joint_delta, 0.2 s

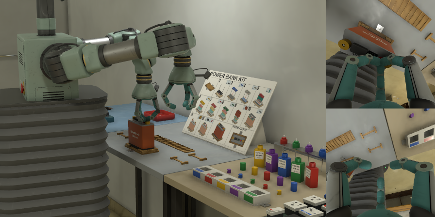R joints 108 42 -103 113 -109 102 -14, 450 -195 200, 0 0 -100, -63 -77 0, 45, tips 0 -31 133, 27 15 132, -26 15 133. L joints 96 15 -100 117 -118 95 54, 376 8 117, 0 0 -100, 94 -33 0, 0, tips 0 6 131, 6 -4 131, -6 -4 131. Torso joints 349. Base. Camera -220 -1910 577, 32 92 -20, 94 -33 -1

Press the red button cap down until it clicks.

R501500500500500501500499t500500500i500500500m501501500 L508505504503510505495500t500497499i493504497m506504497 B500500500
